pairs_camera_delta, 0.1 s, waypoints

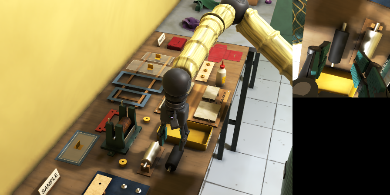R 90 144 1242, 0 82 57, -93 -21 30, 56. Camera 931, 0 -82 -58

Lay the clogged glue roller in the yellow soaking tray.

position x=-53 y=-43 z=+13 rotation rx=+0.0 ry=+0.0 rz=-0.1
